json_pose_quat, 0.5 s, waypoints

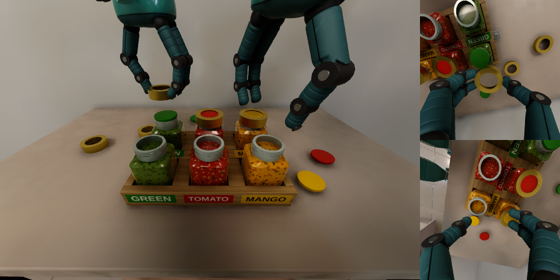R 376 -79 129, 4 -3 -100, 92 39 2, 65, tips 0 -41 145, 12 41 147, -12 40 147. L 464 91 128, 0 0 -100, 31 95 0, 40, tips 0 28 145, 12 -29 147, -12 -29 146. Base. Head 0 35. Camera 196 0 195, 82 0 -57, 0 -100 0
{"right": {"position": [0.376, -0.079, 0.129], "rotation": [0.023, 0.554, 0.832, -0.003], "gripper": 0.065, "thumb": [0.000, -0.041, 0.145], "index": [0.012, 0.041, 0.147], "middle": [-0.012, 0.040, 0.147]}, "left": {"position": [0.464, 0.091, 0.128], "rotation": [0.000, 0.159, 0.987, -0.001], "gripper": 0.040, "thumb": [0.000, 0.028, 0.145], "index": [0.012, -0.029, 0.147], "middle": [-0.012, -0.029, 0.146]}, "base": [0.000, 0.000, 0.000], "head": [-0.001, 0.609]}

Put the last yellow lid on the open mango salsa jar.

{"right": {"position": [0.347, -0.165, 0.081], "rotation": [0.012, 0.757, 0.653, 0.001], "thumb": [0.000, -0.042, 0.145], "middle": [-0.012, 0.041, 0.147]}, "left": {"position": [0.451, 0.079, 0.126], "rotation": [-0.002, 0.069, 0.998, -0.005], "gripper": 0.025, "thumb": [0.000, -0.005, 0.130], "index": [0.012, -0.002, 0.137], "middle": [-0.012, -0.002, 0.138]}}
